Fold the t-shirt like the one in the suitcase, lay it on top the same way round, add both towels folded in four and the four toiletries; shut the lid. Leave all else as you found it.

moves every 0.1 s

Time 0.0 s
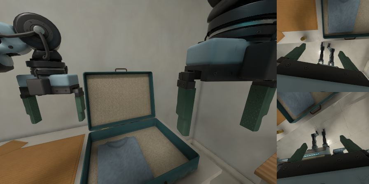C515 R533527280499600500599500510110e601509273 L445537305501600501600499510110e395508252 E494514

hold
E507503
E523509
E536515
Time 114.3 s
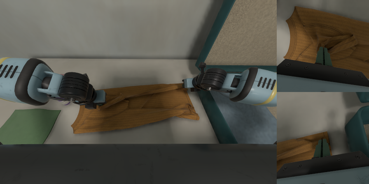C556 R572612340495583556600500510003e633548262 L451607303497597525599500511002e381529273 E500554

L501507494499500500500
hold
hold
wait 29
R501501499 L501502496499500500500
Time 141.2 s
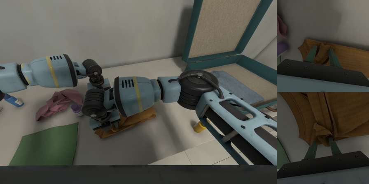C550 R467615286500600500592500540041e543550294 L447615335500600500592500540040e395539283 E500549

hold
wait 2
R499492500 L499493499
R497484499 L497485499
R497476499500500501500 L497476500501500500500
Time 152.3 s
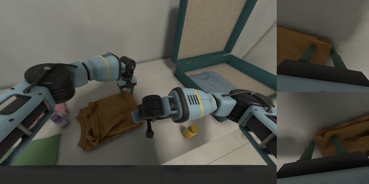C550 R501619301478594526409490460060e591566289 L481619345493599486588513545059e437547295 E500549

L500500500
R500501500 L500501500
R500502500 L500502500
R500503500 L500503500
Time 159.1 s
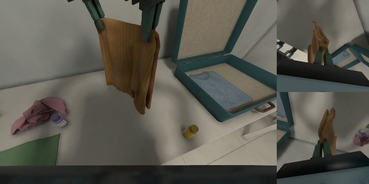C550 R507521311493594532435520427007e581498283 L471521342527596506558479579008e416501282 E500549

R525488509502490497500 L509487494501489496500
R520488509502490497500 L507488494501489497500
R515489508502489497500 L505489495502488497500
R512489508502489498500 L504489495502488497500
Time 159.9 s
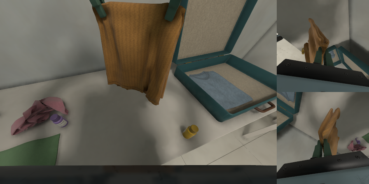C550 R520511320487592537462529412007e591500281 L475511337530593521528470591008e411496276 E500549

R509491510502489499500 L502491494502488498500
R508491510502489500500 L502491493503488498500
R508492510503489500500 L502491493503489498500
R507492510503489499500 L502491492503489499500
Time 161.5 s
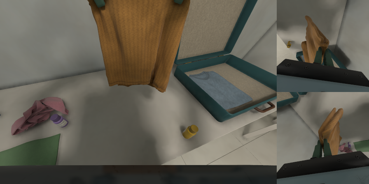C550 R525505330476589538495538408007e593502282 L477505330524589539491462592008e406492271 E500549

B500496501
B501493502
B501491502
B501490502
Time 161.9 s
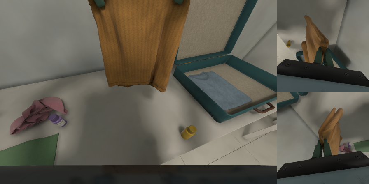C550 R525505330476589538495538408007e593502281 L477505330524589539491462592008e406492271 E500549

B501488503
B501486504
B502484504
B502483504
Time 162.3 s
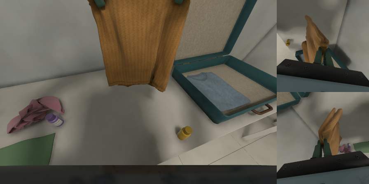C550 R525505330476589538495538408007e593502281 L477505330524589539491462592008e406492272 E500549

B502481505
B502479506
B502477506
B502476506
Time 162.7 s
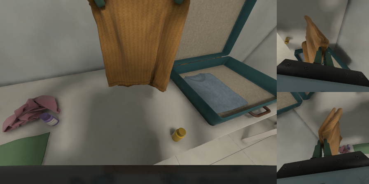C550 R525505330476589538495538408007e594502282 L477505330524589539491462592008e407492271 E500549

B503474506
B503472507
B503471508
B503470508
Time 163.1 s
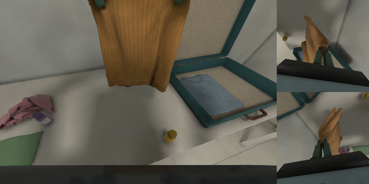C550 R525505330476589538495538408007e593502281 L477505330524589539491462592008e406492271 E500549

B503469508
B503467508
B504466509
B504465509
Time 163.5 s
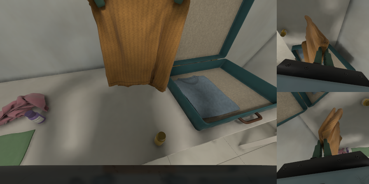C550 R525505330476589538495538408007e592502281 L477505330524589539491462592008e405492272 E500549

B504464509
B503463509
B504462510
B504462510
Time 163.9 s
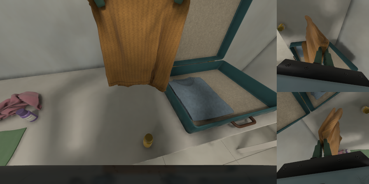C550 R525505330476589538495538408007e592502281 L477505330524589539491462592008e405492272 E500549

B504461510
B504460510
B504460511
B504460511
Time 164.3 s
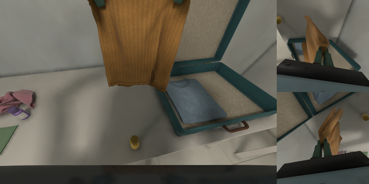C550 R525505330476589538495538408007e591502281 L477505330524589539491462592008e404492272 E500549

B504459510
B505459510
B505459511
B504458511
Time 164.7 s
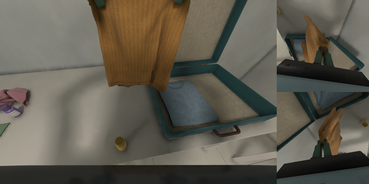C550 R525505330476589538495538408007e593502282 L477505330524589539491462592008e406492271 E500549

B504458510
B504459510
B504460511
B504460511
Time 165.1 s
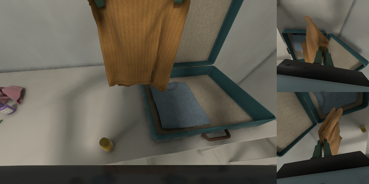C550 R525505330476589538495538408007e592502281 L477505330524589539491462592008e404492272 E500549

B505460510
B504460510
B504461510
B504462510
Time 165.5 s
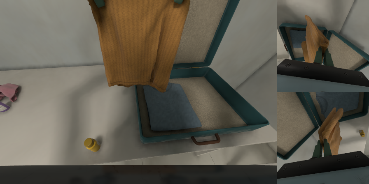C550 R525505330476589538495538408007e591502281 L477505330524589539491462592008e404492272 E500549

B504463509
B504464509
B504465509
B503466509
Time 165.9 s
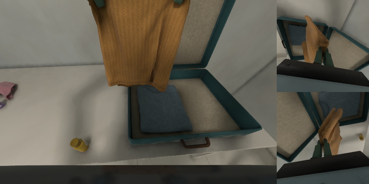C550 R525505330476589538495538408007e592502281 L477505330524589539491462592008e405492271 E500549

B503467509
B503468508
B503469508
B503471507
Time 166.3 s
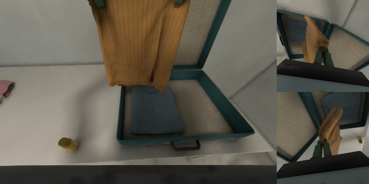C550 R525505330476589538495538408007e592502281 L477505330524589539491462592008e405492272 E500549

B503472507
B503474507
B503475507
B502477506
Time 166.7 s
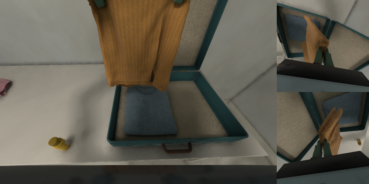C550 R525505330476589538495538408007e593502282 L477505330524589539491462592008e406492271 E500549

B502478505
B502480505
B502482505
B502484504
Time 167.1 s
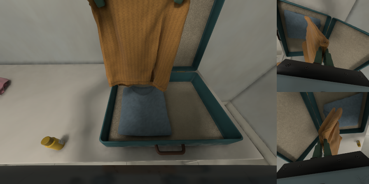C550 R525505330476589538495538408007e592502281 L477505330523589539491462592008e405492271 E500549

B501485504
B501487503
B501489503
B501491502
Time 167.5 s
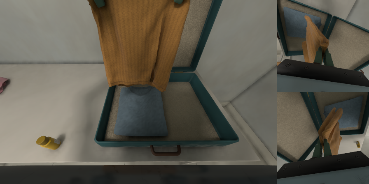C550 R525505330476589538495538408007e593502281 L477505330523589539491462592008e406492272 E500549

B501493502
B500495501
hold
hold
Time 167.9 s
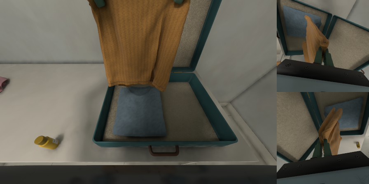C550 R525505330476589538495538408007e593502282 L477505330523589539491462592008e406492271 E500549

hold
hold
hold
hold
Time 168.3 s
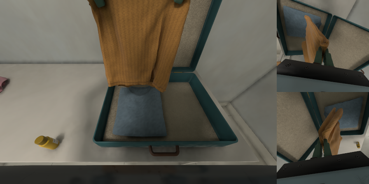C550 R525505330476589538495538408007e593502281 L477505330524589539491462592008e406492271 E500549

hold
hold
E500498
L500500500 E500487
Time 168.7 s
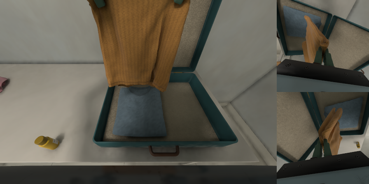C550 R525505330476589538495538408007e593502281 L477505330524589539491462592008e406492271 E500548

E500471
E500462
E500470
hold
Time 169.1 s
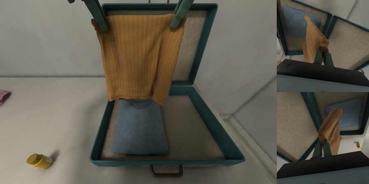C542 R525508329476589538495538408007e593506280 L477508328524589539491462592008e406496270 E500541

R500500500
hold
hold
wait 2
R500501505 L500501505501500500500
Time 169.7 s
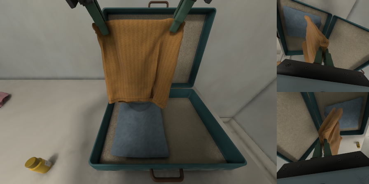C541 R525509328476589538495538408007e593506280 L477509328524589539491462592008e406496270 E500540

R500503511501500500500 L500503511
R500505518502500500500 L500505518502500500500
R501507522503501500500 L500507522503499500500
R501509523503501500500 L500508522503499500500
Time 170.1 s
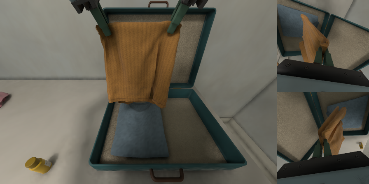C541 R525510334476588540494540408007e592507281 L477510334524588541491460591008e408498272 E500540

R500509522503500500500 L500509522503499500500
R500509522503500500500 L500510521503500500500
R500511521504500500500 L500511521503500500500
R500512520504500500500 L500510520504499499500
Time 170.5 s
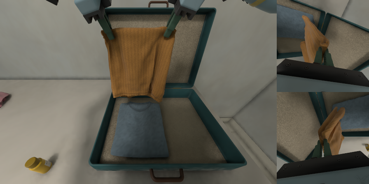C541 R525515345476586545494544411007e591510283 L477515344523586545491456589008e410501275 E500540

R501511519503500500500 L500511519504499500500
R500512518502501500500 L499512518
R500514518502501500500 L500514517502500500500
R500515517502500500500 L500515517
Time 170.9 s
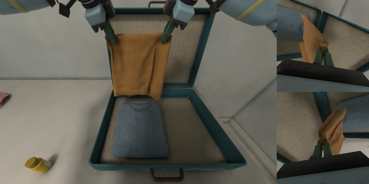C541 R525520353476585548493547412007e589514285 L477521352523585548491453588008e411504278 E500540

R500516516502500500500 L500515516502499499500
R500517515 L500517515
R500518515502500500500 L499518515502500500500
R500519515 L499520514502500500500
